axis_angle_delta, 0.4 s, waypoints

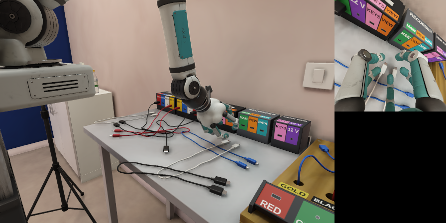R 587 -219 69, 73 -11 -68, -35 -91 -22, 51, tips 0 -33 146, 31 -10 147, 20 27 146, -20 27 147, -31 -10 147. Base. Camera -31 -608 350, 62 72 -29, 75 -66 -3

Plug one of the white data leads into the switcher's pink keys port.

position: 0.3 -0.5 -3.6; rotation: -0.74 -0.67 0.02 0.1; thumb: 0.0 0.1 0.0; index: 0.0 0.0 0.0; middle: 0.0 0.0 0.0; ring: 0.0 0.0 0.0; little: 0.0 0.0 0.0
base: 0.0 0.0 0.0
